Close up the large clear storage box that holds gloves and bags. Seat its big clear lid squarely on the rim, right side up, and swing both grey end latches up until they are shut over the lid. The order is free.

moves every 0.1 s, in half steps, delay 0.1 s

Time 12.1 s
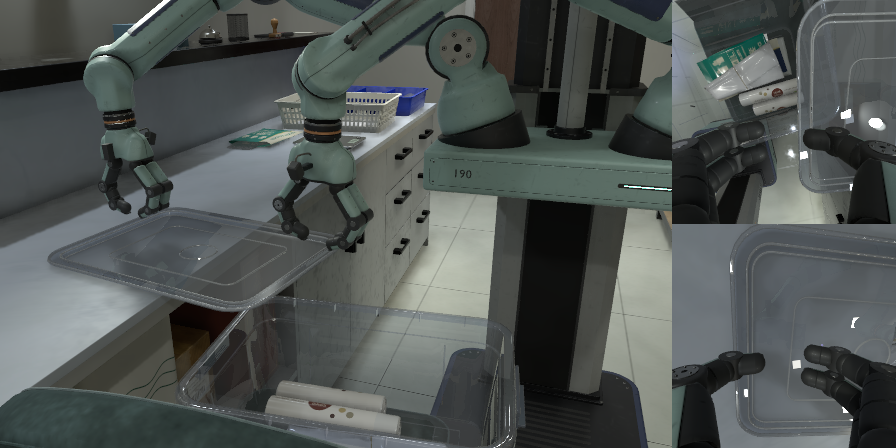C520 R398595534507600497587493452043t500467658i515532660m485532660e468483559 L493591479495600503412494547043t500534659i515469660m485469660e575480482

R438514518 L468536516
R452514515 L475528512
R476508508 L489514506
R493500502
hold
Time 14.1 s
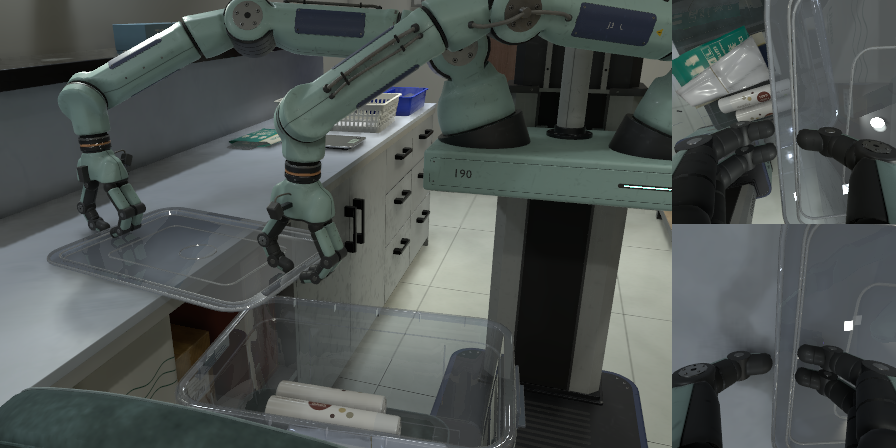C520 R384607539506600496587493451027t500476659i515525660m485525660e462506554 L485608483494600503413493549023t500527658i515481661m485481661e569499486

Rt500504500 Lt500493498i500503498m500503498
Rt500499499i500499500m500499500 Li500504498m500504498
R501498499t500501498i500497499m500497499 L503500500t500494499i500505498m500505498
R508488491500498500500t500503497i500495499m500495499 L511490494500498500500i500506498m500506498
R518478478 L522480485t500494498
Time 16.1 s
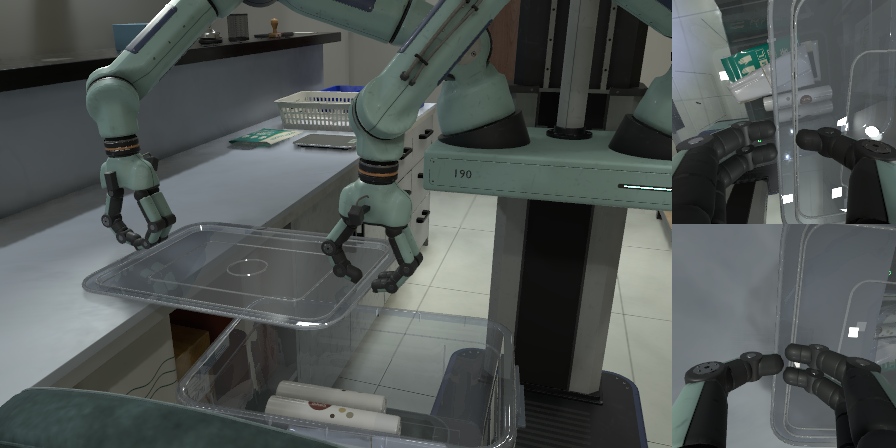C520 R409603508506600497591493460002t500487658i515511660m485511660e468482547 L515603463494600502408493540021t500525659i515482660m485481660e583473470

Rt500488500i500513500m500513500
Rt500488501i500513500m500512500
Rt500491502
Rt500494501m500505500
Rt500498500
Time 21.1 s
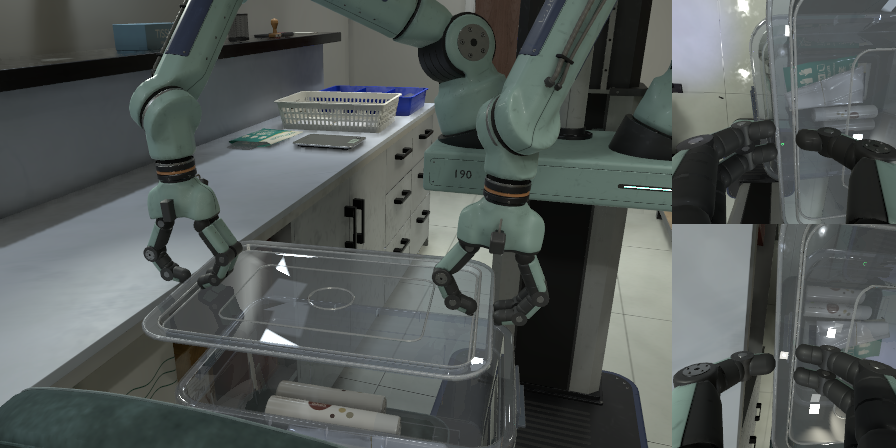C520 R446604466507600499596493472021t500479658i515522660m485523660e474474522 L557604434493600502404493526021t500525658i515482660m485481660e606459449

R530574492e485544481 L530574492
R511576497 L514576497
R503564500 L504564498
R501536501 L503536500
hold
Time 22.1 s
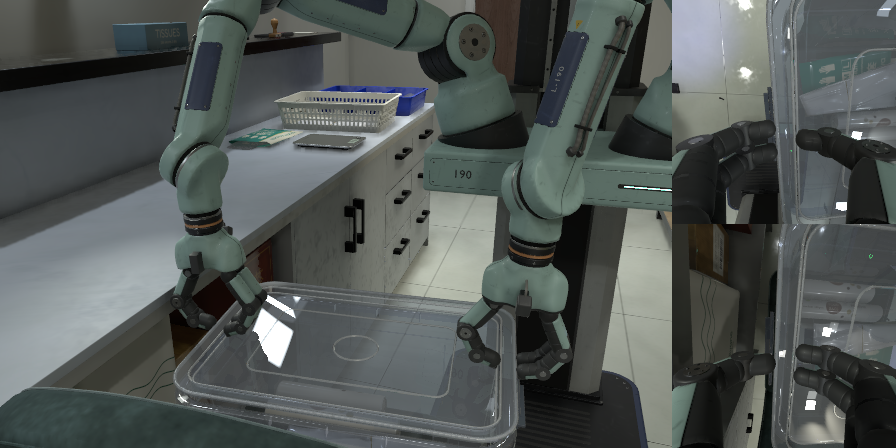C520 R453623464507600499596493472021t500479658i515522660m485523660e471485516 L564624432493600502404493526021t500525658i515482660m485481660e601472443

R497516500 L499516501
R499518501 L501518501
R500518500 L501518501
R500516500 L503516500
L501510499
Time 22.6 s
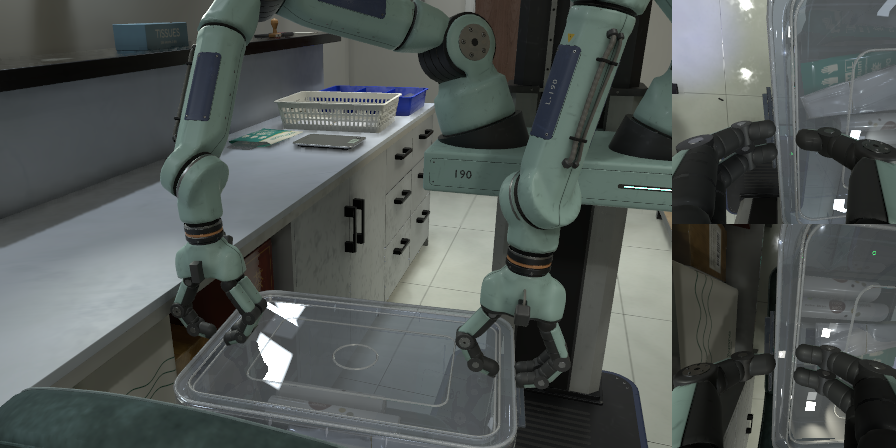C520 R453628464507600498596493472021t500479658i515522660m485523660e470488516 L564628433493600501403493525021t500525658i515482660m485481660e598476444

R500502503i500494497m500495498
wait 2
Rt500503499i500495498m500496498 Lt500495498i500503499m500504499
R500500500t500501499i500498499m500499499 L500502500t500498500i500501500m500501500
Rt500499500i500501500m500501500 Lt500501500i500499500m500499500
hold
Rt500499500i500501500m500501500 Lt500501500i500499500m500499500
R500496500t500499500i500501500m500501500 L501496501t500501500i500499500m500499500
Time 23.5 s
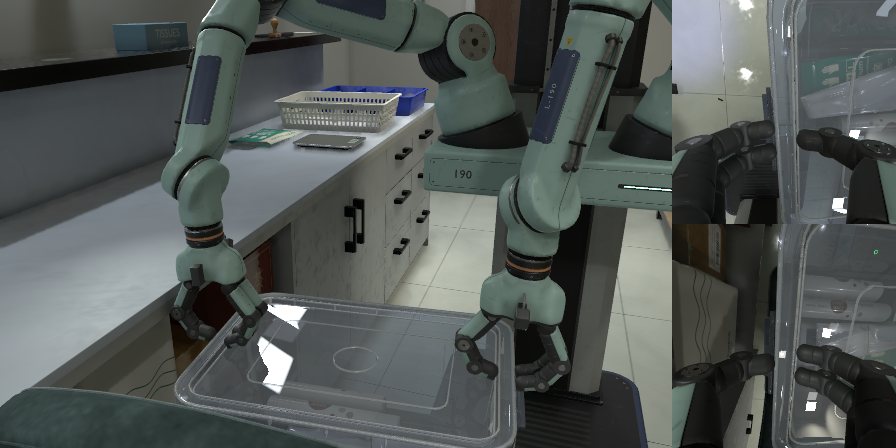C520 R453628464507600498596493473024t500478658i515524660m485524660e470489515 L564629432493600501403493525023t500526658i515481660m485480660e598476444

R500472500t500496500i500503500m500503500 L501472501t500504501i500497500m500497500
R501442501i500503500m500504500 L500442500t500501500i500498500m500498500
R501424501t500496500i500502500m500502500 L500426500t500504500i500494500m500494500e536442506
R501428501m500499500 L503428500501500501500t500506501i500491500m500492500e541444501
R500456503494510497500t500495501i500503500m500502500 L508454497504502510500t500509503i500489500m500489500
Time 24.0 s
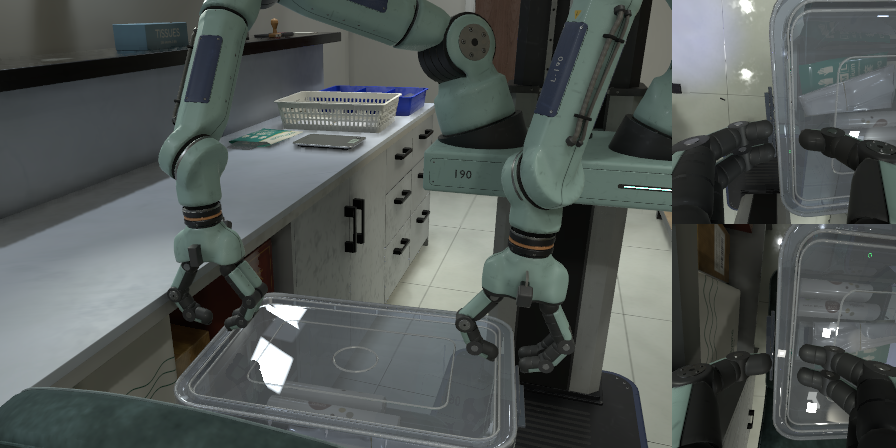C520 R453618464506600498596493472031t500474658i515527661m485528660e472481518 L564619433493600501403493525029t500529658i515478660m485477660e602468445

R500482508486522495500t500492501i500506500m500506500 L514478494508502521500t500510508i500488504m500488504
R499496513483528492500t500490504i500509503m500510503 L520492494509502528500t500510512i500491507m500491507
R500496511481530491500t500489508i500510507m500510507 L521492492509500528500t500511515i500488513m500488513
R500496511481530493500t500488513i500508510m500508510 L522492494509500528500t500510511i500490514m500490514
R500496511481528493500t500490514i500511514m500511514 L521494495509502528500t500505506
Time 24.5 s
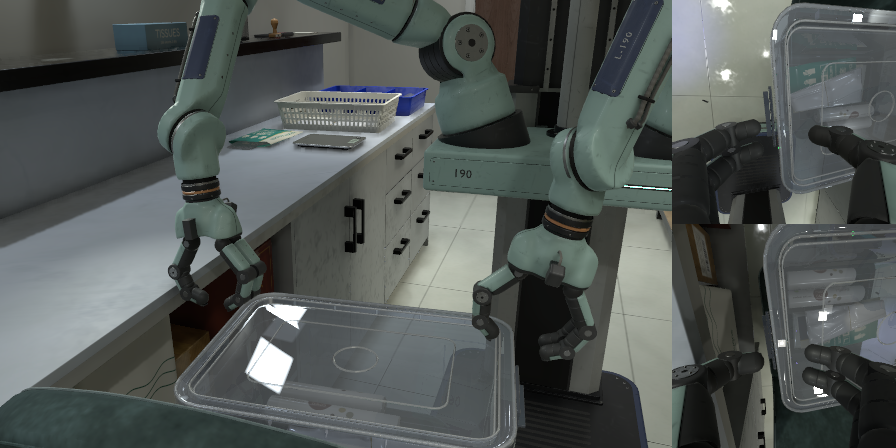C520 R453612466510598485589485456049t500463662i515535663m485535663e471476529 L567612431476597506407475525060t500544671i515461668m485461668e620463433

R502496510481526493500t500490510i500511511m500511511 L520502494509502528500i500497505m500497505
R502496513481528493500t500491505i500509506m500508506 L517510494508500527500t500501501
R500496511481528493500t500489502i500512503m500512503 L515514495508500527500t500498500
R500496511483526492500t500491500i500510501m500510501 L517514497508500527500
R503502511483524492500 L515514495508500524500t500498499
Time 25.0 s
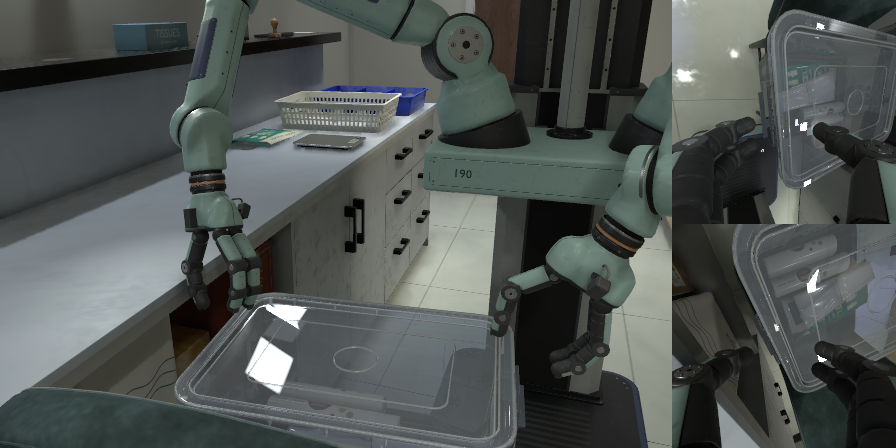C520 R453611468509594467574471439081t500447677i515551678m485550677e470476542 L571612430453587513416452524074t500550677i515454678m485453678e647474416

R502506510484524493500t500497500 L515514495508500524500
R502508510484524493500 L514514497508500524500
R503506508483524495500t500499500 L515514495508500524500
R503506511483524495500 L513514495506500522500
R502508510483524495500 L508516500506500522500
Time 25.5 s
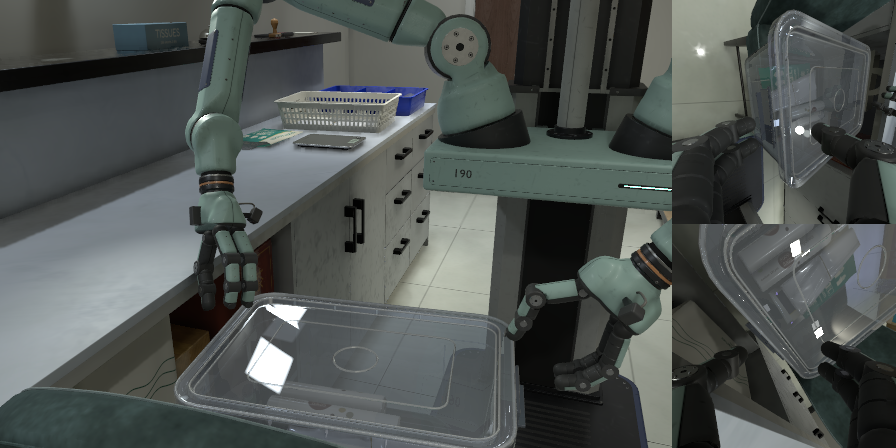C520 R453612470505588452556458429095t500440677i515558678m485558678e469480555 L575615429436575518428433520072t500548676i515454678m485454678e675495407

R502508510483526492500 L504520501508500524500
R503508511483528492500 L503522500508500524500
R502508513481530493500 L503522500508500524500e601642539
R503508511481528493500 L501522499505500524500e590648553
R502512510480526495500 L501520499506498522500e579644565
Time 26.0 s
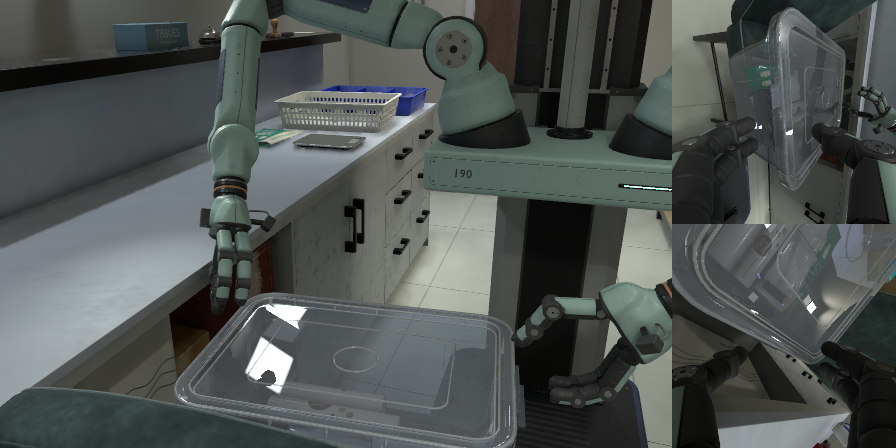C520 R453613473497579439534443425095t500440677i515558678m485558678e468489569 L576620429422559523443419516072t500548676i515454678m485453678e702527411

R502528510479520496500 L503518500506498520500e559628568
R500544511474512498500 L503518500506500520500e542610566
R497540509479506499500e517604572 L500514500505500515500e525580552
R497520506e511552532 Le510540527
Re503512508
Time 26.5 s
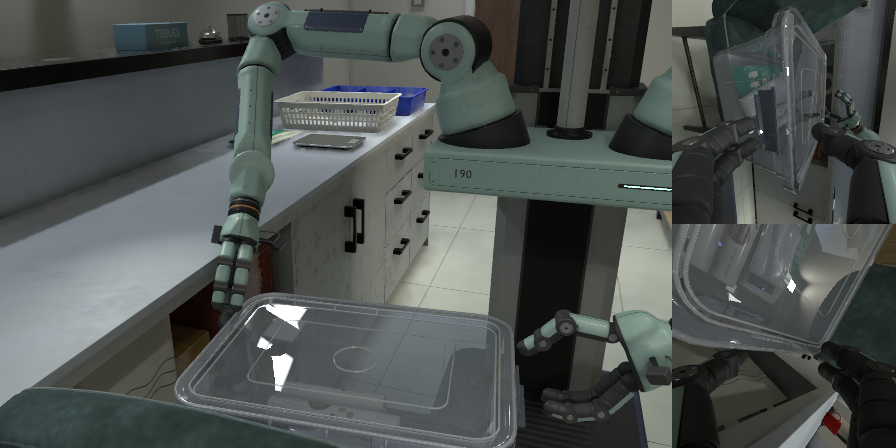C520 R453621476489567426520429433096t500440677i515558678m485558678e471511588 L576624429413543525459410511072t500548676i515454678m485453678e716558427

hold
hold
hold
R508526494498498493500 L483524506
R515550490498494484500 L466544509
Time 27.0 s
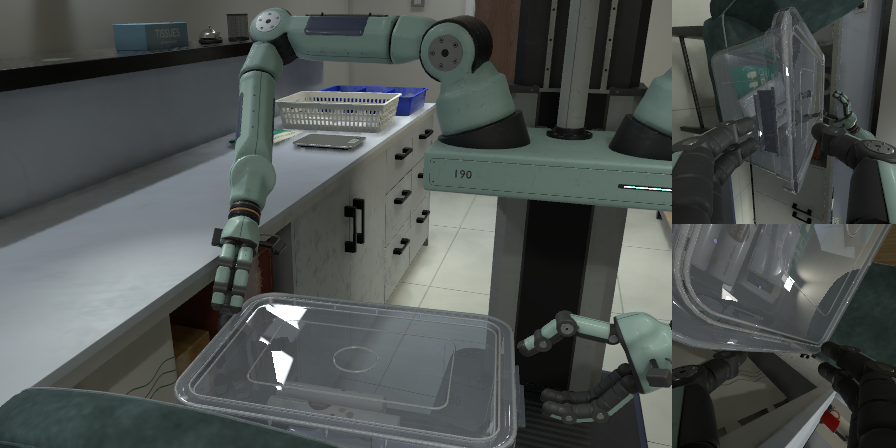C520 R453621475489566425521428434096t500440677i515558678m485558678e471513589 L576625429413542524459409511072t500548676i515454678m485453678e717559427

R514552486497490480500 L458542512
R508536483497490483500 L459524511
R502518472498494490500 L458510512
R495506462 L459502511
R495496470 L473492508
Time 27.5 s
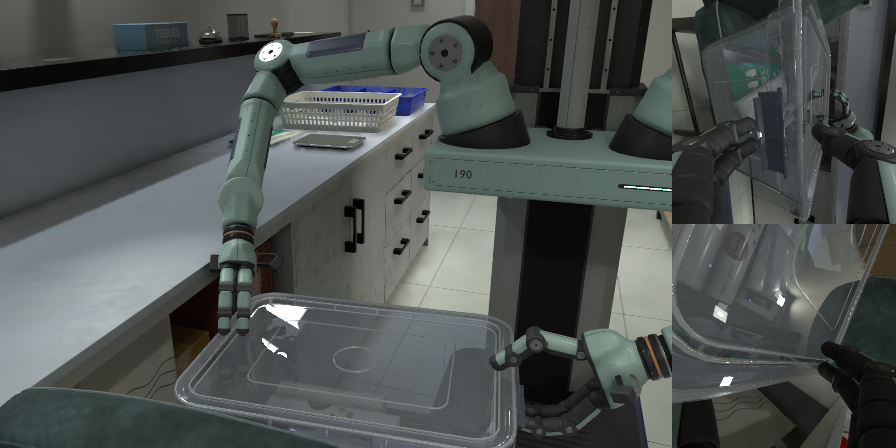C520 R456631471502565424515424436096t500440677i515558678m485558678e472530590 L566632432413542525460409511072t500548676i515454678m485453678e706566425

R494492492499502501500 L492486503
R489490500500508508500 L510486498
R482490505502514516500t500504500 L522490494
R480484503503514520500 L529490489
R482480505503512520500t500505500 L531484491
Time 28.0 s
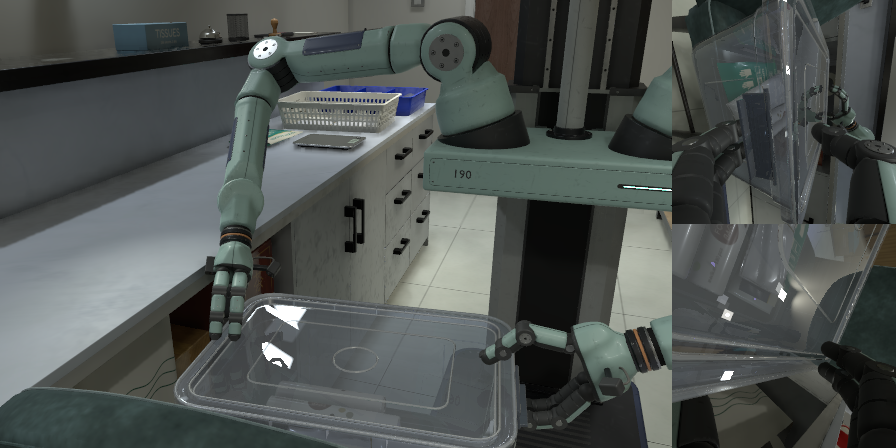C520 R453630468495565424515425436099t500437676i515558678m485558678e470526585 L564630432413542524459409511072t500548676i515453678m485453678e705563423

R483476506503510514500t500503500 L527478492e528486508
R485472505502508510500 L520472494e524482504
R487466502502506507500t500502500 L514466497
R494464497 L507462498
R500466492t500501500e501470499 L500464500
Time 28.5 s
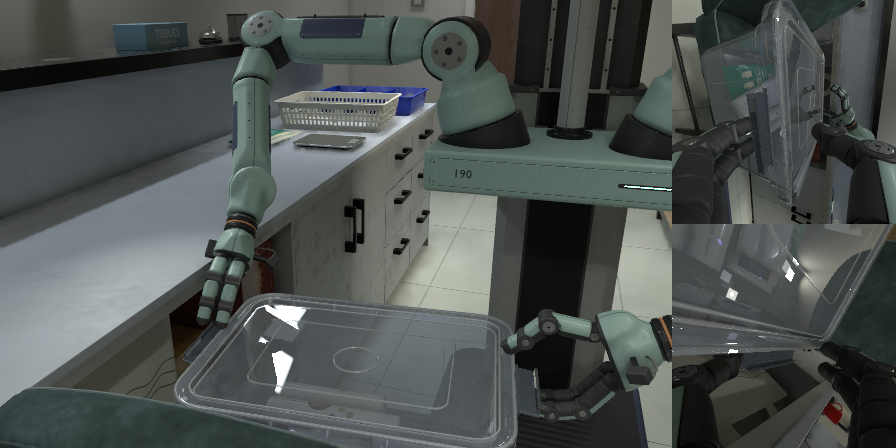C520 R448623469481565426519428433094t500441676i515558678m485558678e467513580 L571624430413542524459409511072t500548676i515453678m485453678e712558424

R505468486e500474492 L493468502
R509472481t500500501e497470483 L486474503
R514478477e495476479 L482480505
R514490480t500499500e494486475 L483488506
R514498483t500499500 L483496506
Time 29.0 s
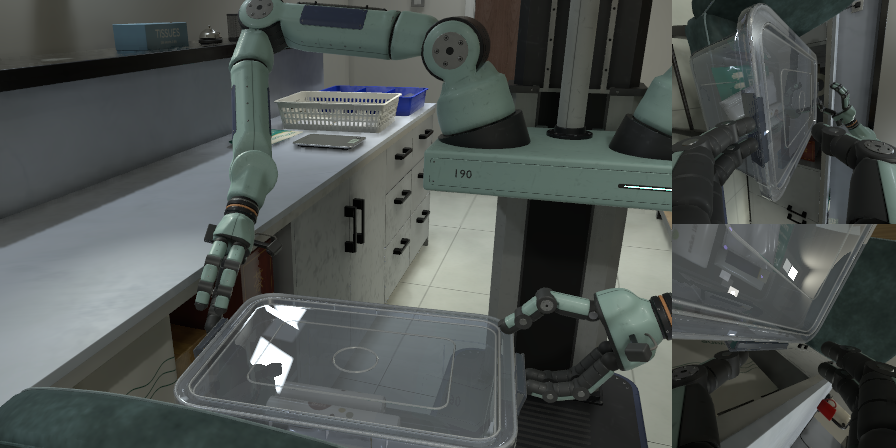C520 R450615465481565426519429432094t500441677i515558678m485558678e467505576 L569616431413542524459409511072t500548676i515453678m485453678e710550420

R519500485 L479498508
R522500488 L476500508
R520502491t500504500 L478500509i500504500m500503500
Rt500506500 Li500505501m500505501
Rt500508500
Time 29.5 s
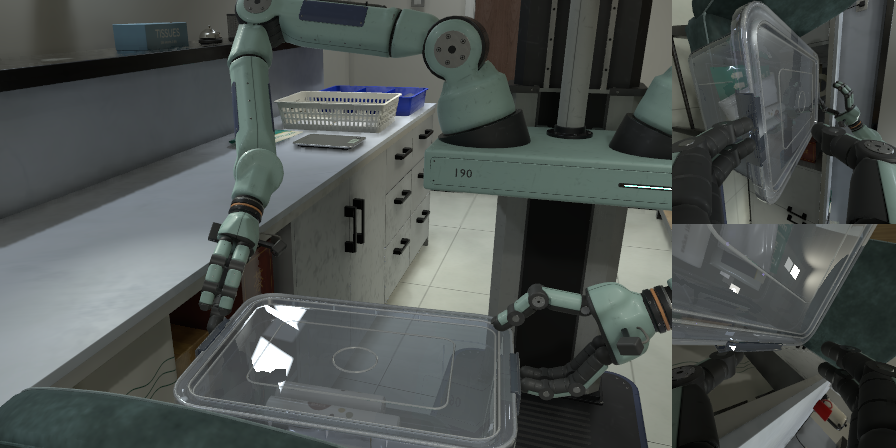C520 R452614463480565427521430432101t500435676i515558678m485558678e466502572 L567615431414545524456411511075t500548676i515450677m485450677e706545416

Rt500509500 L482502507i500506501m500506501
R513504495 L485502507i500507501m500507501
R499500499t500510501 L500500503
R483492503t500508501i500503500m500503500 L516496498500500508500t500503500i500504501m500504501
R480470500494502494500t500503501i500506500m500506500 L527482495499500499500t500507500i500499501m500499501e527488509
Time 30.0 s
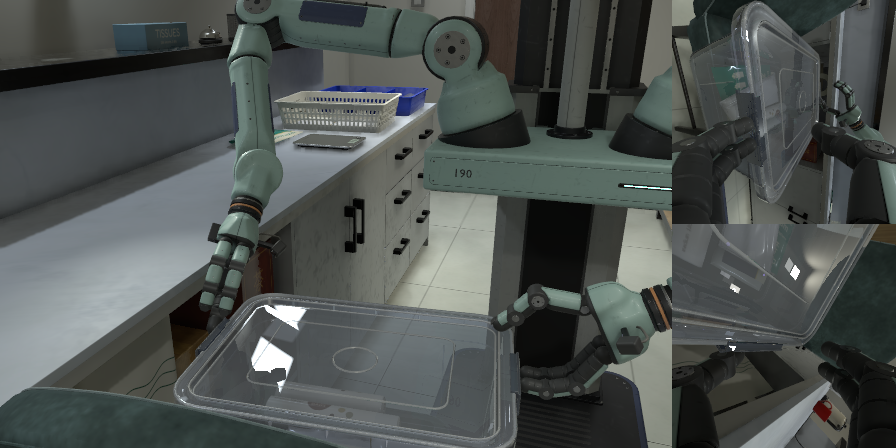C520 R451615463480565427521430432099t500437676i515558678m485558678e466503572 L567615431414545524456411511074t500548676i515451678m485452678e707545416

R484446499491500497500t500494500i500508500m500508500 L532468492497500489500t500508500i500493500m500493500
R490436499490498499500t500490500 L531458491495500482500i500492500m500492500
R494434494490498499500 L525452494494500480500i500494499m500494499
R496434490492498500500t500495500 L521448495494502480500
R495434487494498500500 L518446495495502479500
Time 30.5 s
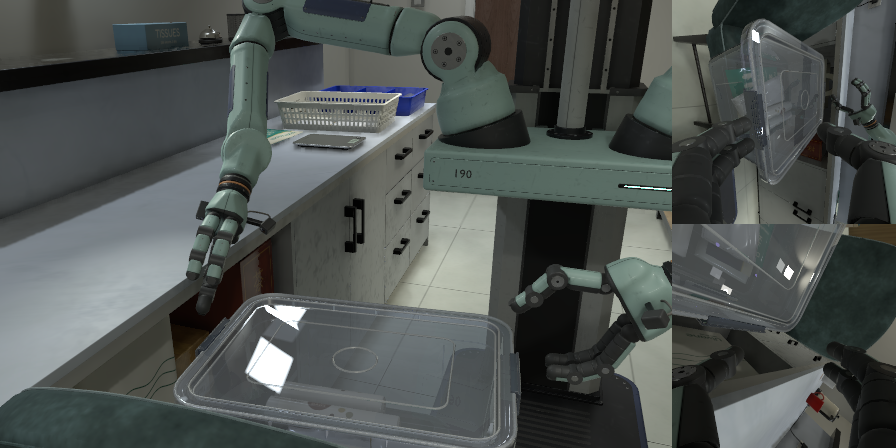C520 R448601462482561422520425437109t500434677i515566678m485566678e469498580 L575607429419555522447416514086t500555676i515447678m485447678e706522412

R497436489494498500500 L517446494494500478500m500499500
R497440492494500500500 L513448495494500478500
R497462494 L507464498497500486500
R500484497
R501498499
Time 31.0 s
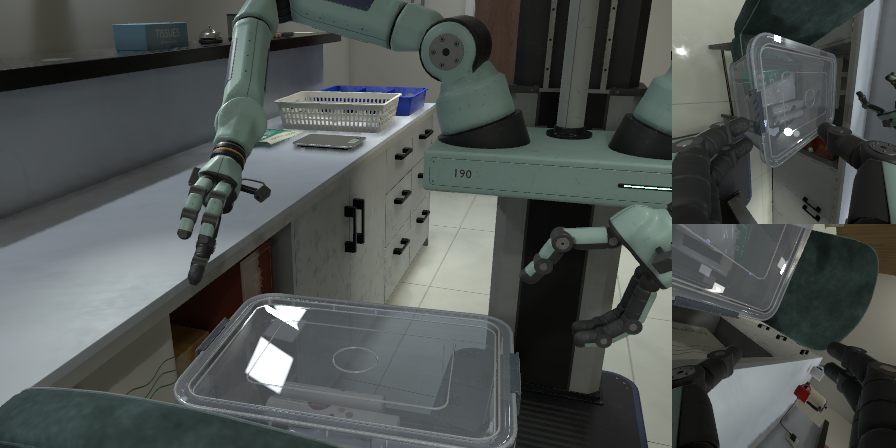C520 R447586460483557420520423440111t500432677i515566678m485566678e472490583 L579594428430569519433428518088t500556676i515446678m485446678e695488412

hold
hold
R500500500
hold
hold
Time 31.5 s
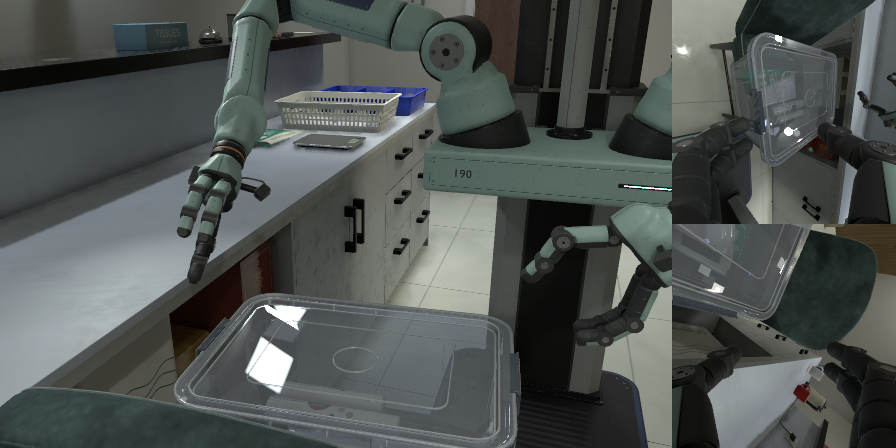C520 R447586459483557420521422440111t500432677i515566678m485566678e472490583 L579594428430569519433428518088t500556676i515446678m485446678e695488412

hold
hold
hold
hold
hold
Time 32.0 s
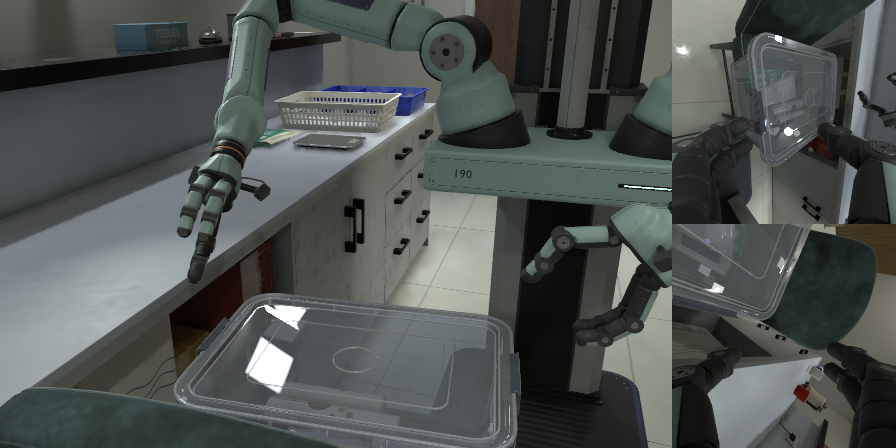C520 R447586459483557420521422440111t500432677i515566678m485566678e472490583 L579594428430569519433428518088t500556676i515446678m485446678e695488412

done
